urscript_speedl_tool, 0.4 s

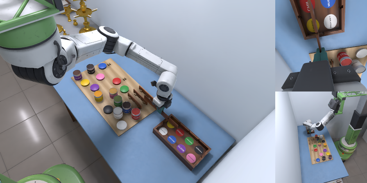R 144 849 556, 0 100 0, -76 0 -65, 4. Base. Camera 935, 2 78 63, 100 -3 0

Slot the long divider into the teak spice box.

speedl(in_tool([0.231, 0.018, 0.001, -0.01, -0.01, -0.02]), a=5)
rq_move(254)
set_base([0.000, 0.000, 0.000])
